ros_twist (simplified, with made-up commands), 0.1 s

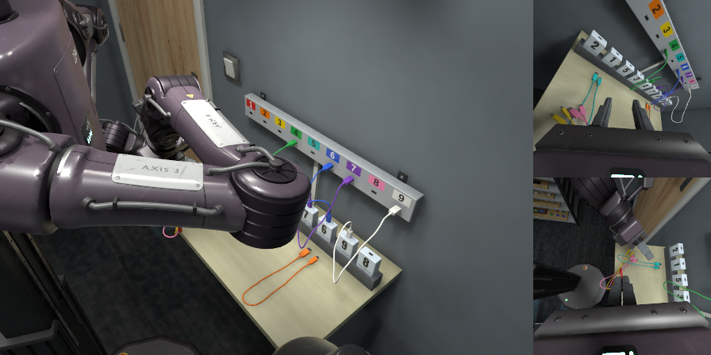R 235 142 262, -7 51 -86, 85 48 22, 2. L 282 274 158, 85 -9 -52, 34 -66 67, 36. Base. Camera 280 -587 796, 20 75 -63, 97 -26 0

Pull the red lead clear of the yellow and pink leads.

right_twist: {linear: {x: 0.029, y: 0.001, z: 0.074}, angular: {x: 0.03, y: -0.09, z: -0.06}}
right_gripper: {position: 0.000}
left_twist: {linear: {x: 0.000, y: 0.000, z: 0.000}, angular: {x: 0.00, y: 0.00, z: 0.00}}
left_gripper: {position: 0.036}
cmd_vel: {linear: {x: 0.000, y: 0.000}, angular: {z: 0.00}}
